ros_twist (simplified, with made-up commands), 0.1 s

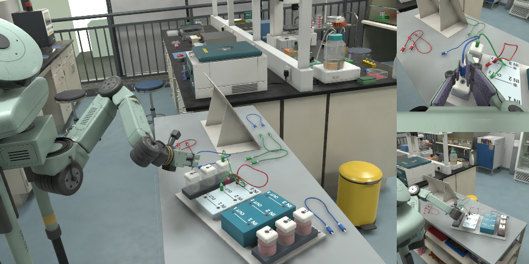R 658 64 145, 60 61 -52, 71 -70 0, 11. Base. Camera 572 -1056 750, 9 91 -41, 99 -14 -8

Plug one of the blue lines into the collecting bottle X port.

twist: {linear: {x: 0.000, y: 0.000, z: 0.000}, angular: {x: 0.00, y: 0.00, z: 0.00}}
gripper: {position: 0.009}
cmd_vel: {linear: {x: 0.000, y: 0.000}, angular: {z: 0.00}}
